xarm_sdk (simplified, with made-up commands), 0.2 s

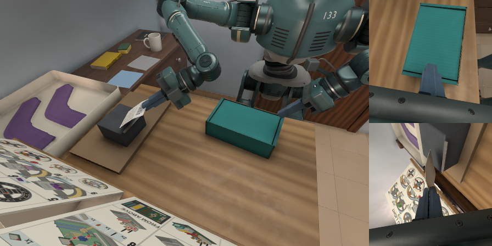R 573 -395 177, 52 -74 -43, -10 45 -89, 0. L 433 -13 134, 8 -61 -79, -97 14 -21, 0. Base. Camera 903 -121 526, -62 -29 -73, -37 93 -5
right.set_servo_cartesian([572.9, -394.5, 176.7, -116.1, 9.3, -149.5])
right.set_gripper_position(1)
left.set_servo_cartesian([433.3, -13.1, 134.5, -164.8, -35.1, -107.4])
left.set_gripper_position(0)
base.move(0.0, 0.0, 0.0)

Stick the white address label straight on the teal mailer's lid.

right.set_servo_cartesian([565.7, -373.2, 177.5, -116.2, 9.4, -135.9])
left.set_servo_cartesian([433.5, -12.7, 134.5, -164.8, -35.1, -107.4])
left.set_gripper_position(2)
base.move(0.0, -0.1, 0.0)
